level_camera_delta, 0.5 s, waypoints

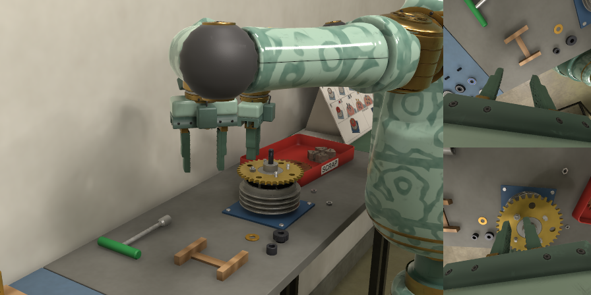R 72 417 1211, 0 100 0, 29 0 96, 23. L -31 350 953, 0 100 -1, 98 0 19, 49. Base. Camera 1402, 0 32 95, 100 0 0

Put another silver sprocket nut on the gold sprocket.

R590494518500470500500 L500500500
